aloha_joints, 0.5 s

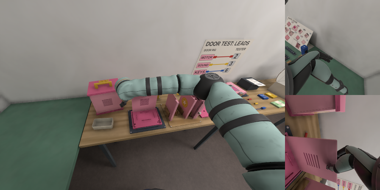R joints 99 35 -83 93 91 -132 107, 580 -110 163, 7 -67 -74, 100 6 4, 0, tips 13 34 105, 20 46 105, 6 46 105. L joints 29 132 9 128 -144 142 -37, 363 441 410, 73 47 -50, 66 -67 33, 81, tips 13 10 103, 18 -89 104, 3 -89 105. Torso joints 206. Base. Head -10 32. Camera 171 -14 529, 73 -15 -66, -17 -98 3
[0.513, 2.302, 0.163, 2.231, -2.509, 2.480, -0.652, 1.00, 0.013, 0.010, 0.103, 0.018, -0.089, 0.104, 0.003, -0.089, 0.105, 1.726, 0.605, -1.445, 1.623, 1.592, -2.307, 1.861, 0.00, 0.013, 0.034, 0.105, 0.020, 0.046, 0.105, 0.006, 0.046, 0.105, 0.206, 0.000, 0.000, 0.000, -0.174, 0.557]

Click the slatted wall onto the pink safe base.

[0.503, 2.304, 0.171, 2.228, -2.507, 2.478, -0.650, 1.00, 0.013, 0.010, 0.103, 0.018, -0.089, 0.104, 0.003, -0.089, 0.105, 1.710, 0.604, -1.450, 1.622, 1.571, -2.294, 1.858, 0.00, 0.017, 0.062, 0.090, 0.017, 0.032, 0.099, 0.005, 0.033, 0.098, 0.206, 0.000, 0.000, 0.000, -0.174, 0.557]
